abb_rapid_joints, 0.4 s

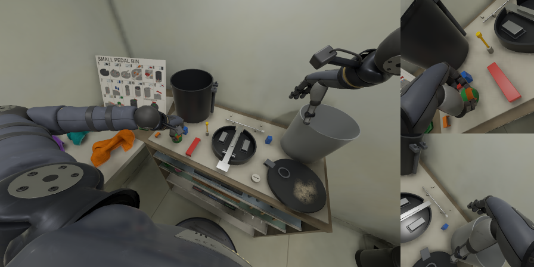R joints 107 43 -86 110 78 -77 52, 536 -114 282, 0 0 -100, 96 30 0, 96, tips 15 -12 123, 21 106 124, 4 106 125, -13 107 122, -28 104 102. L joints 56 80 -72 137 42 -64 63, 424 278 66, -1 0 -100, -100 5 1, 13, tips 15 -27 124, 15 -64 125, 6 -45 63, -10 -42 56, -22 -41 51. Torso joints 680. Base. Camera 120 32 546, 58 26 -77, 41 -91 0
T_ROB_R: MoveAbsJ [106.9,43.2,-85.8,110.1,78.2,-77.0,52.4], vmax, fine, tool0;
T_ROB_R: g_MoveTo 96.0;
T_ROB_R: Set_thumb [15.0,-12.0,123.1];
T_ROB_R: Set_index [21.1,105.6,124.2];
T_ROB_R: Set_middle [4.0,106.3,125.3];
T_ROB_R: Set_ring [-12.5,106.7,121.6];
T_ROB_R: Set_little [-28.1,104.4,102.2];
T_ROB_L: MoveAbsJ [55.6,79.6,-71.6,136.8,42.3,-64.3,63.2], vmax, fine, tool0;
T_ROB_L: g_MoveTo 12.8;
T_ROB_L: Set_thumb [15.0,-26.7,123.8];
T_ROB_L: Set_index [15.1,-64.1,124.9];
T_ROB_L: Set_middle [6.4,-45.0,62.8];
T_ROB_L: Set_ring [-10.2,-42.1,56.3];
T_ROB_L: Set_little [-21.8,-41.3,51.3];
Set_torso [679.7];
Set_base [0.0,0.0,0.0];

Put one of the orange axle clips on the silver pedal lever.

T_ROB_R: MoveAbsJ [106.9,43.3,-85.8,110.1,78.2,-76.9,52.4], vmax, fine, tool0;
T_ROB_L: MoveAbsJ [59.6,57.5,-72.1,135.9,38.7,-83.5,72.4], vmax, fine, tool0;
T_ROB_L: g_MoveTo 0.0;
T_ROB_L: Set_thumb [15.8,-37.2,121.3];
T_ROB_L: Set_index [16.2,-53.8,121.9];
T_ROB_L: Set_middle [6.4,-45.1,62.8];
T_ROB_L: Set_ring [-10.6,-42.5,55.8];
T_ROB_L: Set_little [-21.2,-40.6,51.4];
Set_base [-0.1,0.0,0.0];
